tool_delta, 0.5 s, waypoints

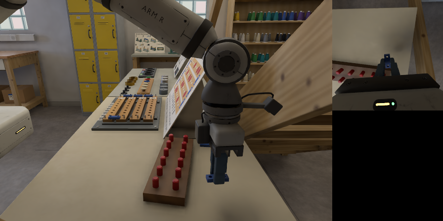R 100 276 376, 1 100 0, 5 0 -100, 15. Camera 348, 0 35 94, 100 1 0

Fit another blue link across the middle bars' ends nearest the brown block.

R404323489501500503485
